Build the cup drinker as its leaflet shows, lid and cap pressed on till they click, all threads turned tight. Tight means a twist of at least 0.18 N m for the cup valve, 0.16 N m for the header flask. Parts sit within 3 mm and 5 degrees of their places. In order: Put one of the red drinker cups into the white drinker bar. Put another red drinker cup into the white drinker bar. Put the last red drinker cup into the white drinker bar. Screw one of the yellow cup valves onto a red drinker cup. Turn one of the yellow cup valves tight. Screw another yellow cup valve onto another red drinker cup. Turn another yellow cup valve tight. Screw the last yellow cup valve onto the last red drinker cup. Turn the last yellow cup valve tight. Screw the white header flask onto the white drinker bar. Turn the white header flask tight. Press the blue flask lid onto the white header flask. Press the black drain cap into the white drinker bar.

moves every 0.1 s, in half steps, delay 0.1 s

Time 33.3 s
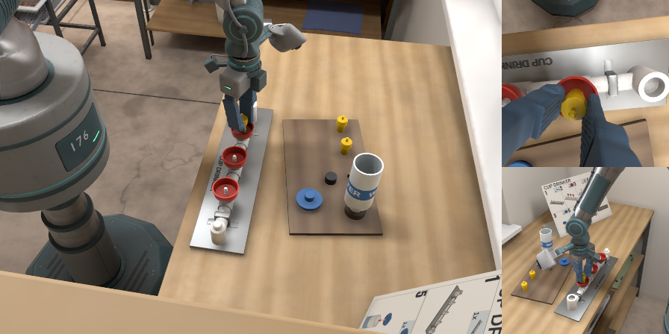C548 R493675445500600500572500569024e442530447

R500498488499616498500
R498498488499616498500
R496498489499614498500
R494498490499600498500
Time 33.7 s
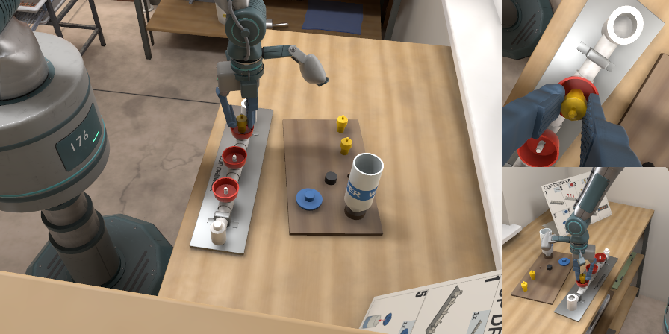C548 R494675442500600500600500490024e442531445

R493498492499580498500
R494498494500546500500
R496498498500516500500
hold
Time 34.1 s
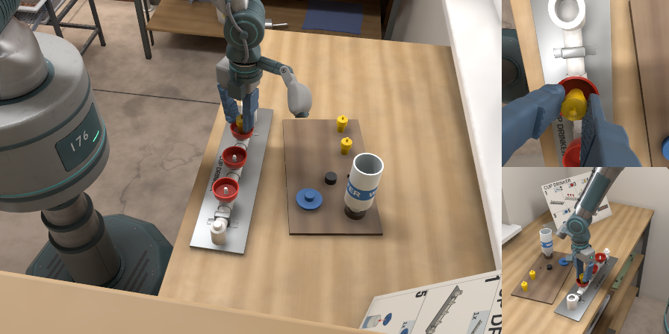C548 R493675441500600500583500445024e442531445

hold
R497498499500500500513
hold
hold
hold
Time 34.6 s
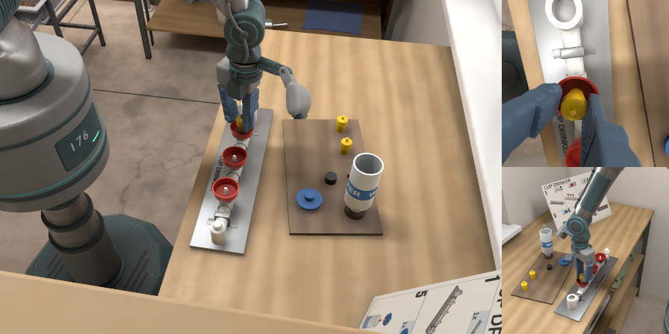C548 R493675441500600500583500444037e442531445

R497498499500494500500
R502498503500464500500
R506496506500430500500
R506496510500404500500
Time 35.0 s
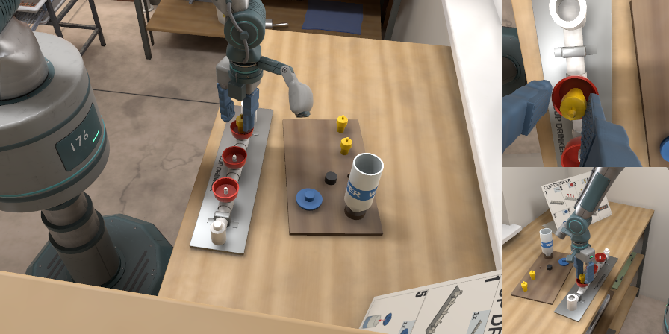C548 R494675441500600500589500454037e442531445

R501494513500390500500
R496496516500386500500
R493496516500386500500
R489498513500384500500
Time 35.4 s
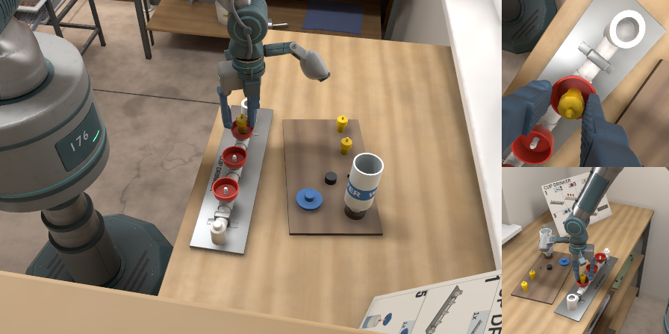C548 R495675444500600499596501529037e442531447

R487498510500384500500
R486498508500386500500
R484496504501386502500
R480496502501384502500
